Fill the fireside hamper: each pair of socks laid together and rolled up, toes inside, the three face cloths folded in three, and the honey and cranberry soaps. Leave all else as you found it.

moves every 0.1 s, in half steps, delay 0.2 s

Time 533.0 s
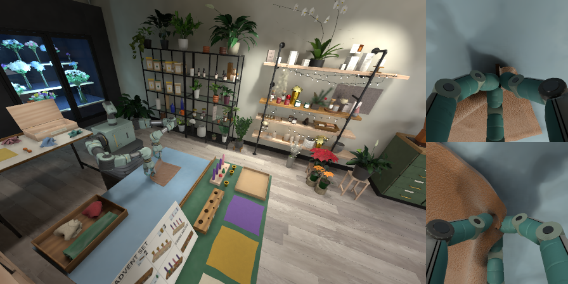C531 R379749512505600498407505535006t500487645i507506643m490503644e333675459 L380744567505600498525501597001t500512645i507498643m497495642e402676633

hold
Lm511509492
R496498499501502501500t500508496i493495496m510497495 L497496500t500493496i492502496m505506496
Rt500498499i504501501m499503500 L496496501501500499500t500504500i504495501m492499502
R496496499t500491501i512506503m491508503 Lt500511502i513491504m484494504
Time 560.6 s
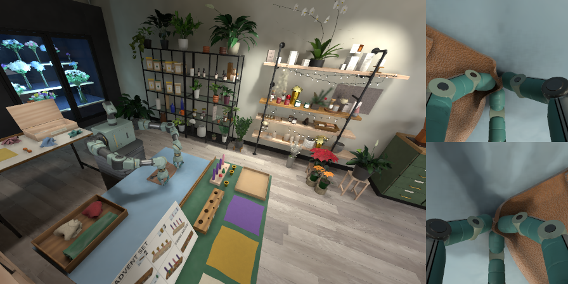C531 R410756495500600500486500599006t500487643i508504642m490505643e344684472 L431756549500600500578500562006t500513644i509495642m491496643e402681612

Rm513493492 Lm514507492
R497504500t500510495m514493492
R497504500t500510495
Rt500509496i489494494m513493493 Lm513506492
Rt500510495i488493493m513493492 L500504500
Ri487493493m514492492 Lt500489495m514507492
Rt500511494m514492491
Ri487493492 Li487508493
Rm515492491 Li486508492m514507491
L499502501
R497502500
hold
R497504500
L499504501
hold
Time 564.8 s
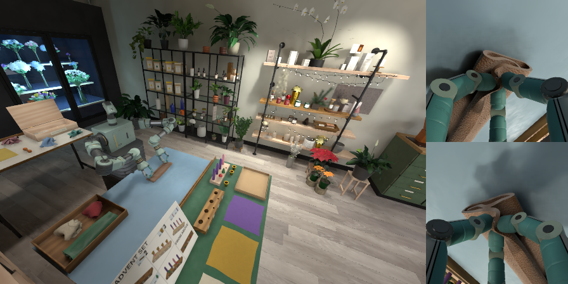C531 R376750509546587482492524597005t500487644i508504642m490505644e329681455 L398751562547587482572475565006t500513644i509495643m491496644e402675630

hold
R500498500 L500498500
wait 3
R496498501i487493493 L497496503
R493496501499500501500t500507496i492496496m510495494 L494496503500500503500t500493497i492505496m510504495
R493496501500498503500t500498500i502502501m499501500 L493494504t500502500i502499501m499498500
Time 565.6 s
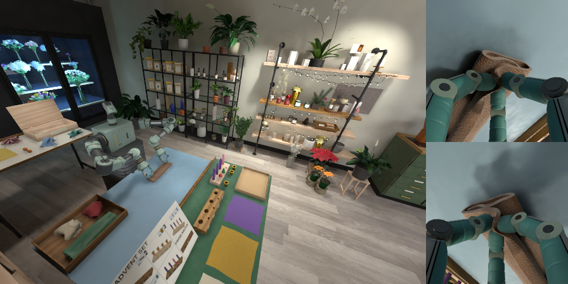C531 R377751508546587482492524597005t500487644i508504642m490505644e329681455 L398751562547587482572475565006t500513644i509495643m491496644e402675630

R493496501t500493502i509506504m492506502 L493494504501500504500t500508502i509495503m492494502
R494496503501500504500t500492502i511507504m492506503 L493494504t500508502i510495503m491493502
R493496504501500504500t500492502i510506503m491506502 L493494501501500504500t500507502i510495503m491493502
R493494504501500507500t500490501i510506501m491506501 L492496503503500506500t500509501i510495502m490494501
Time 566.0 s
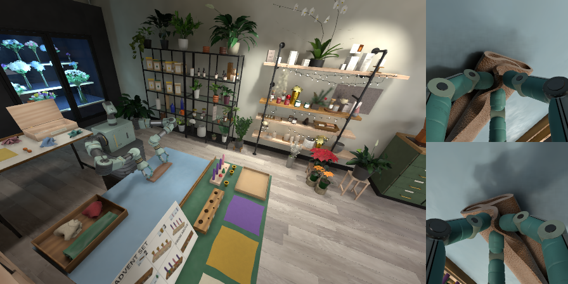C531 R376750509545587482491524597015t500483645i512507645m486507645e329680455 L397750563545588482572476565015t500517645i513492645m487493645e402675630

R490496504503500508500t500493500m493504500 L490496504503500508500m493496500
R490496504503500508500 L490496504504500510500i504498500m496498500
R489496503504500510500 L489496503504502510500
R489496503504500510500 L489496503504502510500
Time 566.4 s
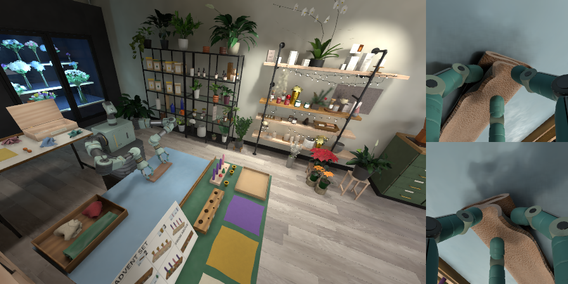C531 R374750509541590484490522597038t500473647i523513646m477514646e329680455 L396750563541590484573478564038t500527647i524487647m477486646e402674631

R489496503504500510500t500499500m499501500 L489496503504500510500t500501500i501499500m499499500
R487496504504500513500i501500500 L487496504504500513500
R483496506506500517500 L485496507504500516500
R482494507507500518500 L482496507506500517500
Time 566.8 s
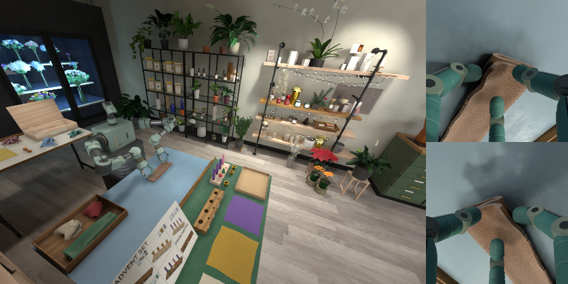C531 R373750510535592486489519597041t500472646i524514647m475514646e329680454 L394750564535592486575481563040t500528647i524486647m476486646e402674632

R482490507507500518500 L483492509507500518500
R490474502507500515500e496480499 L493474507507500515500
R499454493506500514500 L504452507506500514500
R504438487504500513500 L510438507506500514500
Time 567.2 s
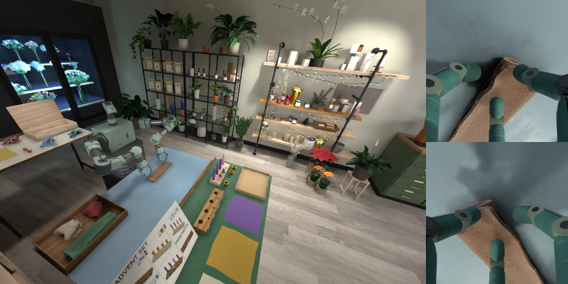C531 R369749511525596490487514598042t500471646i525514647m475515646e328680454 L391749565525596490577487563041t500529647i525486647m475485646e402674633

R503438489504500513500 L510438507504500513500
R501456493 L507458504503500508500
L501480501
hold
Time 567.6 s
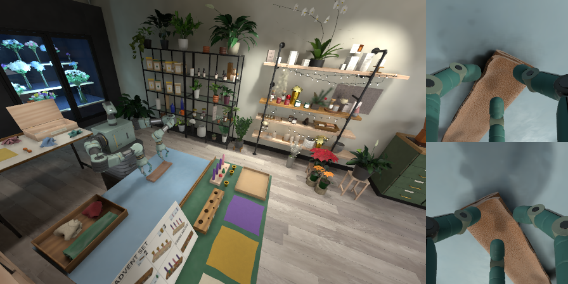C531 R370739509517598493486510599042t500471646i525514647m475515646e326673453 L393739566517598493578491562041t500529647i525486647m475485646e401668636

hold
hold
R503502494506488500500 L506500503497512503500e499502516
R508506489511476500500 L514504506493524507500
R513508482514468500500 L521508504490532510500
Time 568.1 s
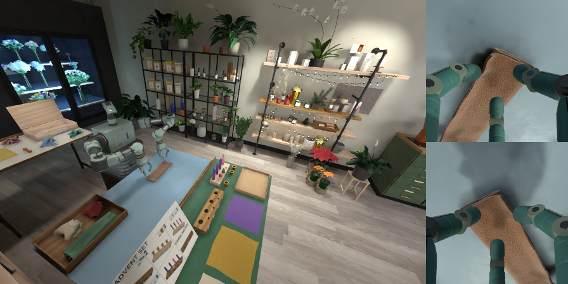C531 R370738509516598493486509599042t500471646i525514647m475515646e326671453 L393738566516598493578491562041t500529647i525486647m475485646e401667637

R513510482517466500500 L521510504489534511500
R513508482517466500500 L521510504489534511500
R513508482517466500500 L521508504487534510500
R513508484516466498500 L521508504487534510500
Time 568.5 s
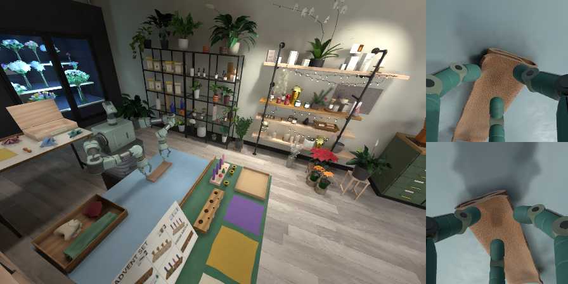C531 R372740507516599504469502595042t500471646i525514647m475515646e321674448 L396740567509599486587499548041t500529647i525486647m475485646e400669643

R514508483514466500500 L521508504487534510500
R513508484516466501500 L521510504490534510500
R514510483516468501500 L521510504490532510500
R510518487513478498500 L516518501490522507500
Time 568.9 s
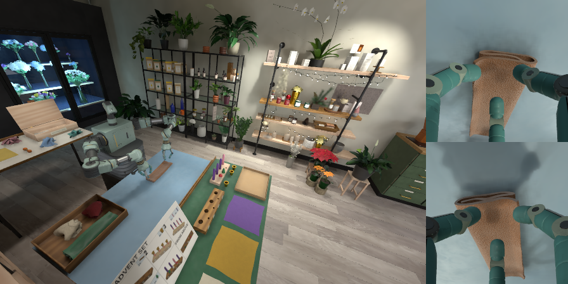C531 R375742504514598517450492586042t500471646i525514647m475515646e316678445 L400742567498598478596508528041t500529647i525486647m475485646e398673650

R507528493510488496500 L508526497490510504500
R504532499510496496500 L503534497492502503500
R504536501510500496500 L501536496492500503500
R506536500508502497500 L503536497492500503500
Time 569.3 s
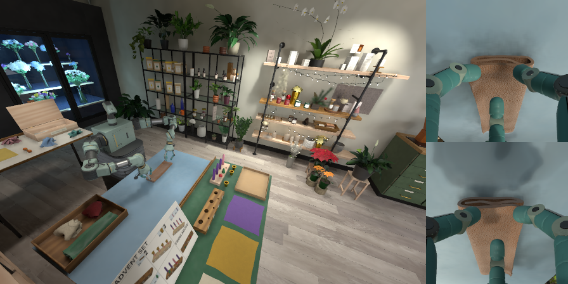C531 R377745502511596527437486576042t500471646i525514647m475515646e314682444 L403745567490596473598514513041t500529647i525486647m475485646e398677652

R503534500507500496500 L503534497492500503500e500522500
R501522499 L501522499e500512500
hold
hold
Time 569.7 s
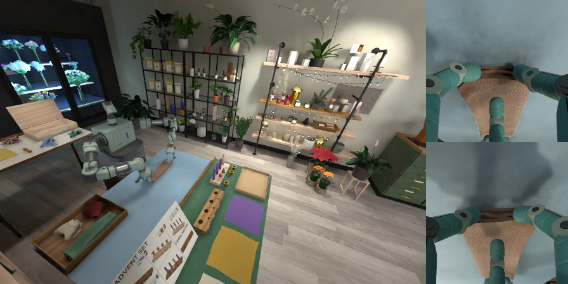C531 R378752502513594532437483575042t500471646i525514647m475515646e313688443 L404752566488594468598517512041t500529647i525486647m475485646e397683653

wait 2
R499498501
L499500499
R497500503 L497502497
R497502503 L497504497
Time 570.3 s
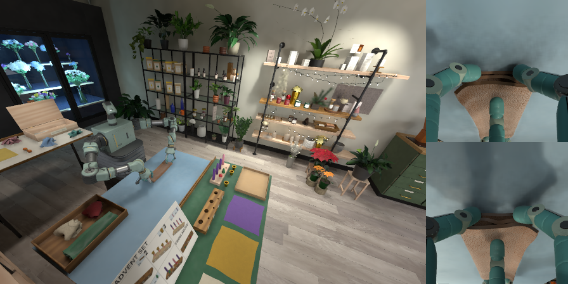C531 R378753502513593533436483575042t500471646i525514647m475515646e312689443 L404753566487594467598517512041t500529647i525486647m475485646e397683653

L496504499
L496504499
R499498501 L496506499
R499500501 Lt500501500
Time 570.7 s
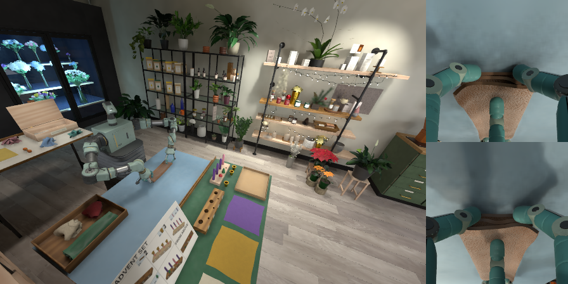C531 R378754502513593533436483575042t500471646i525514647m475515646e313690443 L404754566487594467598517512041t500528647i525486647m475485646e398683653

Rt500503500i497499500m503498500 Lt500498500i498501500m502502500
R500502500t500506498i492496497m507495497 L497504500t500494498i493504497m507504497
Rt500512496i484491494m515491494 Lt500488496i485509494m514509494
R499500501t500515494i481489491m519489491 Lt500484494i481512491m519511491
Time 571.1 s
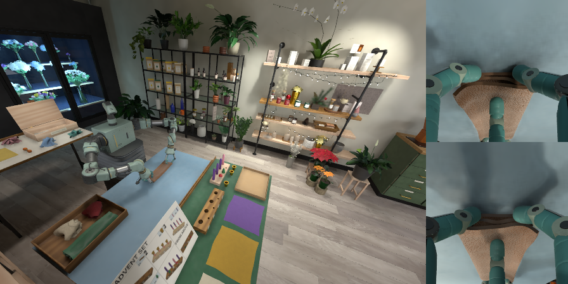C531 R378754502513593533436483575041t500472646i525514647m475515646e313690443 L404754565488594467598517512040t500528646i524486646m475486646e398684652

Rt500510496i487493494m513493494 Lt500492497i490506496m509505496
R497500503t500503500i497498500m504498500 L497498500t500501502i502499502m499499502
Rt500498503i502502503m499501503 L497502500t500506504i508495505m494496505
Rt500496503i504503503m497502503 L497504497i506496504m495497504
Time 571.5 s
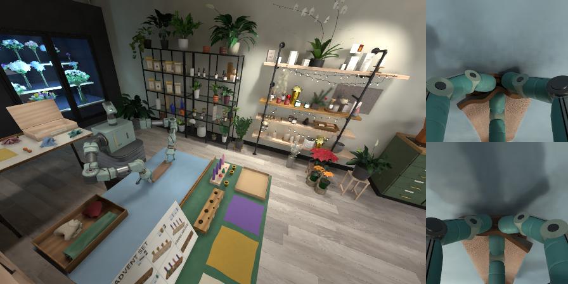C531 R379755502513593533436483575007t500486641i509505640m490505641e313690443 L404755565487594467598517512008t500514642i509495640m489494641e398684652

R499500501i503502503 L497506497t500502501i503498502m497498502
R499502501t500498501i503502502m497502502
Rt500499501m497502502 Lt500503502i502499502m497499502
Rt500498501i502502501m496502502 L497504500m497498502
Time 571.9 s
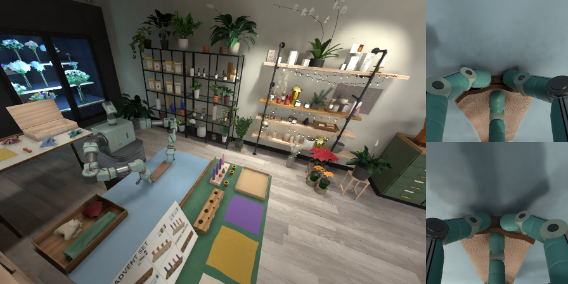C531 R379755502513593533436483575013t500483644i512507643m488506643e313690443 L403755565488594467598517512017t500517644i514492644m486492644e398684652

Ri503502501m496502502 Li503499502
R499502501t500498502
Rt500498502i503501502m497502502 L497504500
Lm497499501
R499502501t500497501
R500502503t500496501i503502501m497502501 L497504497t500504502i504498502m497498502
R500502506t500497501 L496504496i503498501
R501502507t500497502 L494504494t500501501i498501500m502501500
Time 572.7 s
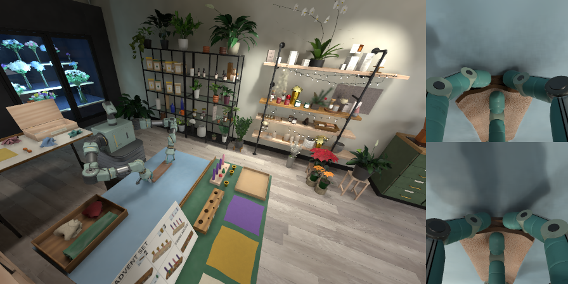C531 R379755503514593533436483575017t500484645i514508645m485508645e313691443 L404755565488594467598517512018t500516644i514492645m485491645e398684652

R501502507t500500502i501500502m500500502 L493504493t500497499i493504497m507504497
R501502507t500502499i495498498m505497498 L494504492t500491497i487507494m513508493
R499502507t500508496i487493493m513492493 Lt500489495i485509491m516509490
R500502508t500514493i481489489m519489489 L496502496t500490496i488507493m514508492
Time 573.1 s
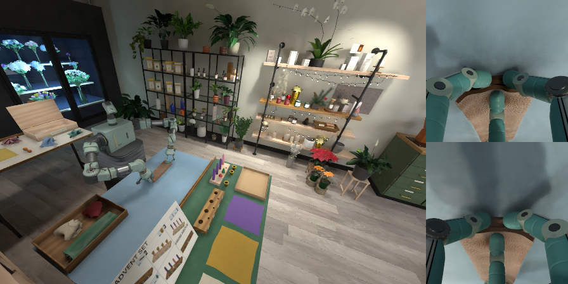C531 R379755503514593533436483575018t500484645i514508645m485509645e314691444 L403755564488594467598517512015t500516644i512493644m486492645e398684651

Ri486491492m516491491 L496502496
Rt500509496i488493493 Lm513507493
R500500503t500509496 L496502496t500492496i489505494m514507493
Rt500510495i487493492
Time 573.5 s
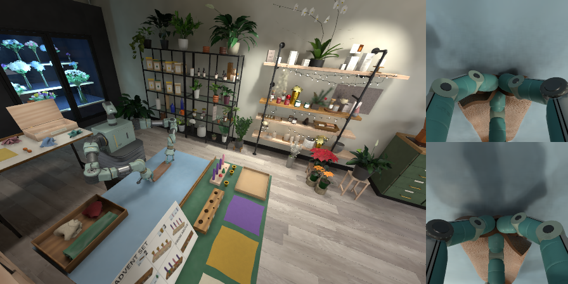C531 R380755504513593533436483575004t500489643i508504642m490505643e315691444 L403756563487594467598517512003t500510643i507497642m490495643e398685651

Li488505493
R497502503m515493491 Lm514507492
hold
Lt500491496
L499504499
Li488505493
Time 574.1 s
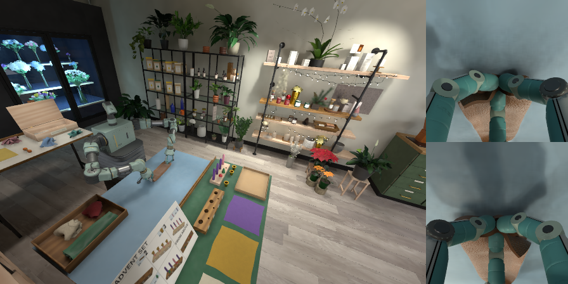C531 R380755505514593533436483575004t500489644i508504642m490505643e315691444 L403756563487594467598517512003t500510643i507498642m490495643e398685650

hold
L496504499m515508492
Li487506493
hold
Lt500491495
Lt500490495m515508491
R499500501 L497502500
R499488501 L497492500
R499476501499500501500 L499478499
R499464501 L499466499503500500500i487506492m516508491
R499460501497502503500t500505498i492496497m509496496 L499460499t500493497i490503495m513507493
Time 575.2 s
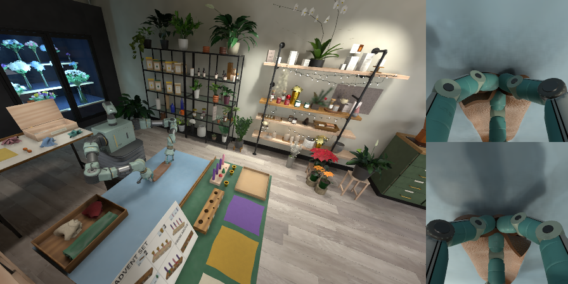C531 R380754505513593533436483575004t500489643i508504642m490504643e315691444 L403755563487594467598517512002t500509644i507498642m490495644e398684650

R499458501t500501500i497499500m504499499 L496458499t500498499i495500499m508504497
R496460501497500503500 L496458499501502499500t500499500i497499500m506503498
R499460501t500503499i496498498m505498497 L497458500t500498499
R499462501499500501500m506498497 L499462501504502499500i496499498m507503497
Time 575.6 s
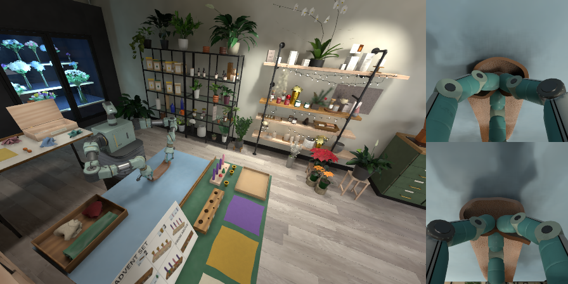C531 R380748505512594532437483576005t500489644i508504644m490504644e316687445 L403748563487594468598517512002t500509644i507499643m490495645e398681650

R500474500 L499474501503500500500t500497499i495500498
R497486500
hold
Lt500497499
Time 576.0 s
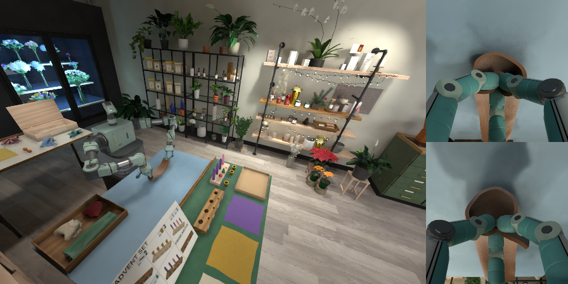C531 R380742505511594531437483576005t500489644i508504644m490505644e316683445 L403743563488595470598517512003t500510644i507499644m490494645e398677650

hold
Lt500497499
hold
Lm507505496
Lt500497498
Lm508505496
hold
L497496500i494501498
R497488497497502500500 L500486497
R496474496 L503472491501502499500
R496462493497504500500 L506460489501504499500
R496458493 L504456487501504499500
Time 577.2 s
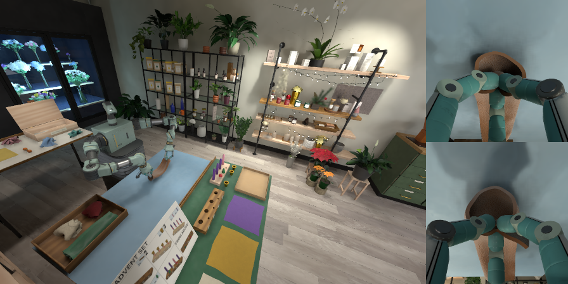C531 R380742505511595531437483576005t500489644i508504644m490505644e316682445 L403742563487595470598517512002t500509645i507499644m490495645e399677650

R496458493497504500500 L506456486501504499500
R496460493 L504458487501504499500
R497462483497502500500 L505460480
R500464472 L503464472501502499500
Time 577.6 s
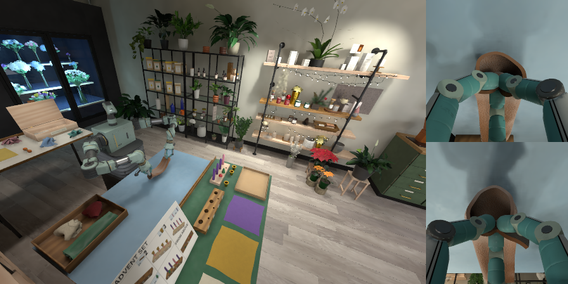C531 R379735503512595529439484578005t500489644i508504644m490505644e315678444 L404735561488595471598516510002t500509645i507499644m490495646e399673647

R501466465 L501466462
R501466462 L500466460
R502468460 L502466460
R502466460497500500500 L501468462
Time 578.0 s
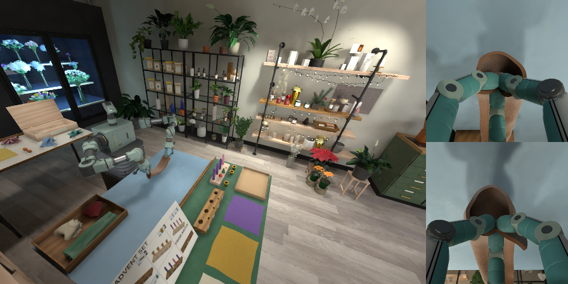C531 R379729499512595528440485578005t500489644i508504644m490505644e313674443 L405729556488595472598515508002t500509645i507499644m490495646e400669642

R503468463 L503468463501500499500
R503466463 L501468462
R501468462 L501466462
R501468462 L500468463
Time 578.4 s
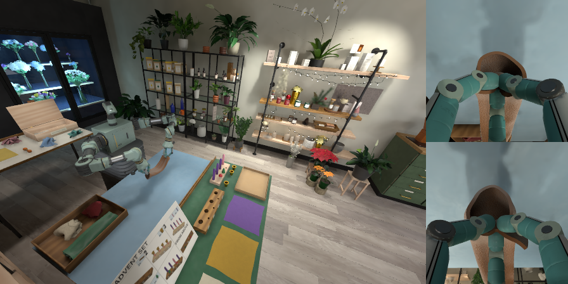C531 R380724492512596527440486579005t500489645i508504644m490505644e311671442 L406724549488595472599515508002t500509645i507499644m490495645e401665634

R500476475 L501476473
R500486489
L499494499
hold
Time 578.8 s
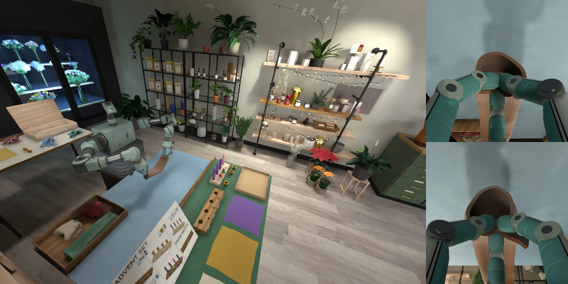C531 R381718485512596527440486579005t500489645i508504644m490505644e309668442 L406718542488596473599515508002t500509645i507499644m490495645e401662627

hold
hold
hold
hold
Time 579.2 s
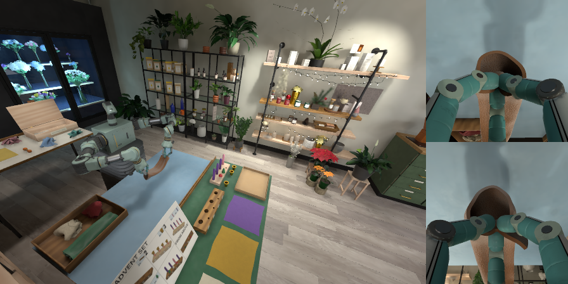C531 R381718484512596527440486579005t500489645i508504644m490505644e309668442 L406718541488596473599515508002t500509645i507499644m490495645e401662627

B500499500
B500495500
B500488500
B500480500
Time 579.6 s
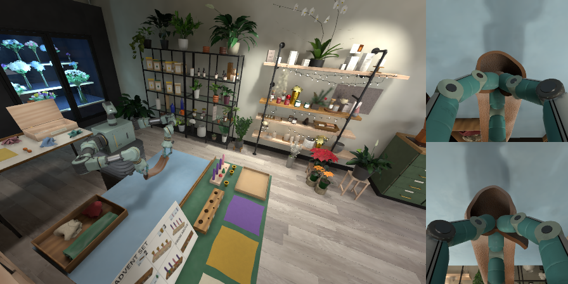C531 R381718484512596527440486579005t500489645i508504644m490505644e308668442 L406718541488596473599515508002t500509645i507499644m490495645e401662627

R494498494 B500473500
B500466500
B501459500
L497498500 B501452500
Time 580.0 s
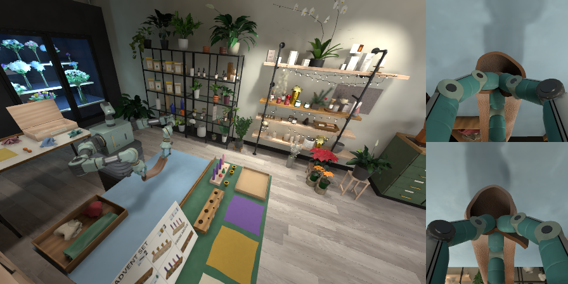C531 R378718479512596526440486579005t500489645i508504644m490505644e306668435 L403718535488595473599515508002t500509645i507499644m490495645e398662620

B501446500
B500442501
B500437501
B500433500
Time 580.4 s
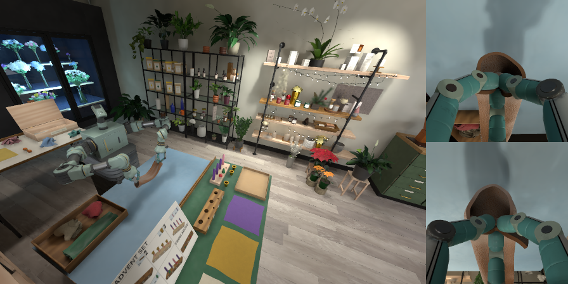C531 R371718461512596526440486579005t500489645i508504644m490505644e298667418 L396718518488595473599515508002t500509645i507499644m490495645e390662603

B501430500
B501429500
B501427500
B501426500
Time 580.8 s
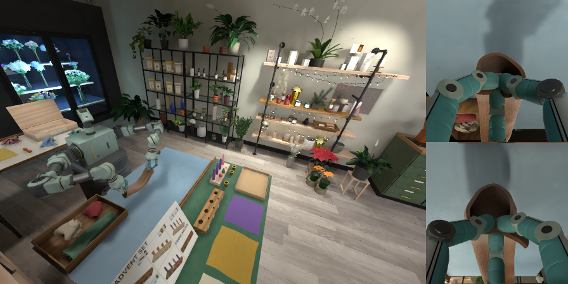C531 R360718436512596527440486579005t500489645i508504644m490505644e288667393 L385718493488595473599515509002t500509645i507499644m490495645e380662579

B501426501
B500428501
B500430500
B500432500
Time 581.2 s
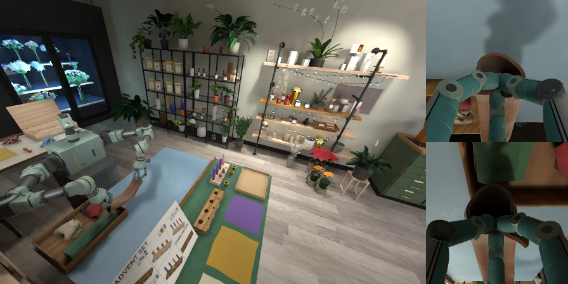C531 R348718408512596527440486578005t500489645i508504644m490505644e276667365 L373718465488596473599515509002t500509645i507499644m490495645e368662551

B501436500
B501440500
B501445500
B500450500
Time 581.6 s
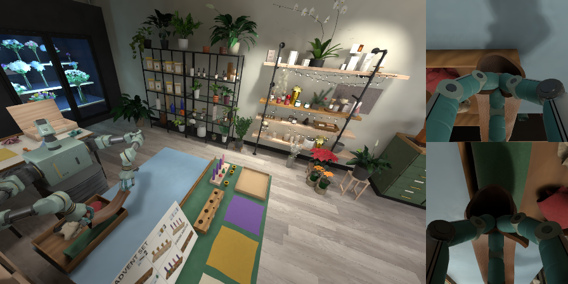C531 R338718385512596527440486578005t500489645i508504644m490505644e265667340 L363718442488596473599515509002t500509645i507499644m490495645e357662525

B500457500
B500464500
B500471500
B500478500
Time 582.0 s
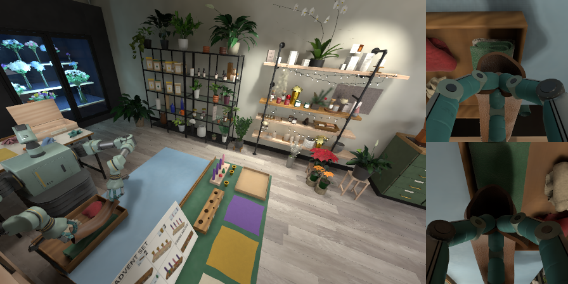C531 R329718363512596527440485578005t500489645i508504644m490505644e257667321 L354718420488596473599515509002t500509645i507499644m490495645e348662506

B500485500
B501493501
hold
hold
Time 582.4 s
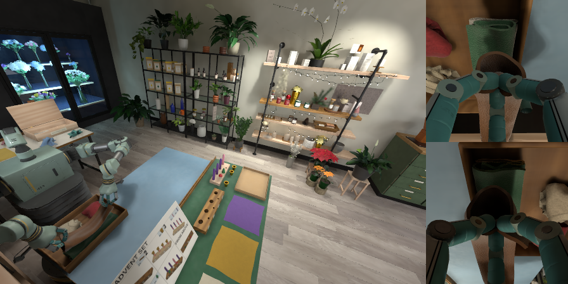C531 R325718354512596527440486578005t500489645i508504644m490505644e253667312 L350718411488596473599515509002t500509645i507499644m490495645e344662497

hold
hold
hold
hold
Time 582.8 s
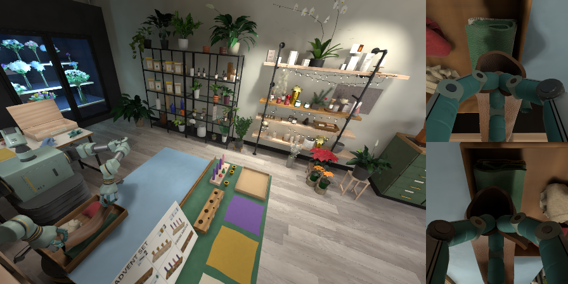C531 R326718355512596527439486578005t500489645i508504644m490505644e253667311 L351718412488595473598515509002t500509645i507499644m490495645e344662497

hold
hold
R496514504 L496516504
R493532504 L493534504
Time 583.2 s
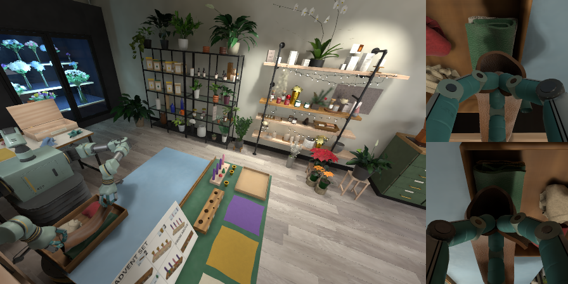C531 R325718354512596527439486578005t500489645i508504644m490505644e253667311 L350718411488596473599515509002t500509645i507499644m490495645e344662497

R490548504 L492548506
R490548504500502500500 L493548504
R489548503 L492548506500502500500
R490544502 L493546504
